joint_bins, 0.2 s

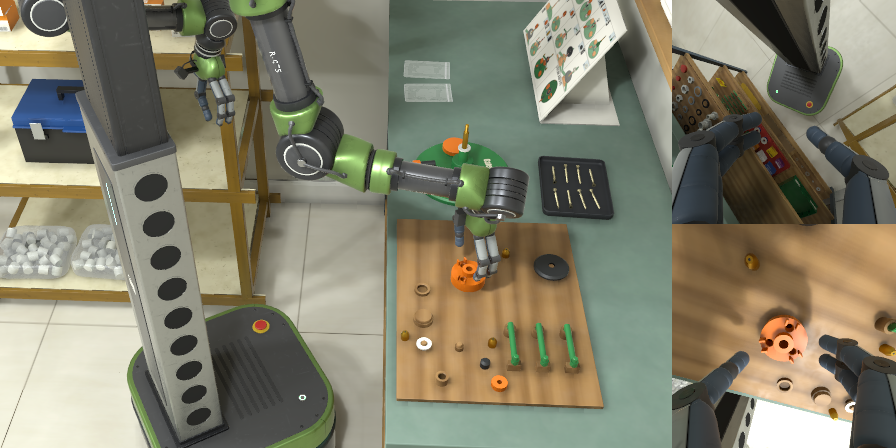R joints 40 6 82 34 -110 61, 403 -420 925, 0 0 -100, -9 -100 0, 76, tips 0 -47 145, 12 46 147, -12 46 147. L joints -6 -48 128 -15 -95 -74, 116 188 961, -9 -39 -92, -24 90 -36, 49, tips 0 34 146, 12 -32 146, -12 -33 147. Torso joints 825. Base. Camera -351 -1330 2118, 33 64 -69, 89 -46 -1

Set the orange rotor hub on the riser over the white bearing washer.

128 128 123 127 132 125 156 128 128 128 128 128 128 128 128 128 128 128 128 128 128 128 101 128 128 128 128 128 128 128 128 128 128 128 128 128
